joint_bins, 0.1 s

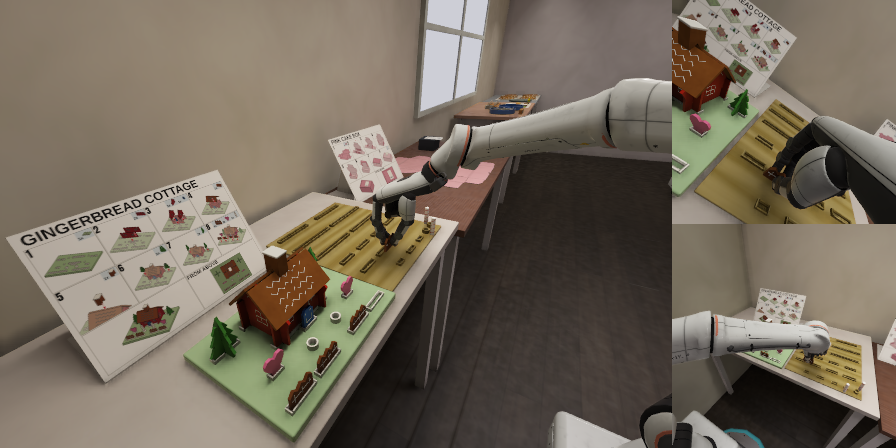R joints 36 7 102 23 50 -69, 601 -249 75, 7 4 -100, 100 0 7, 2, tips 21 54 176, 34 77 178, 9 78 177, -14 59 80, -31 59 73. Torso joints 333. Base. Camera 316 404 482, 51 -73 -46, -83 -55 -5

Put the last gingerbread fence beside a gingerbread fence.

121 118 138 126 123 137 1 128 128 128 128 128 128 128 128 128 128 128 128 128 128 128 128 128 128 128
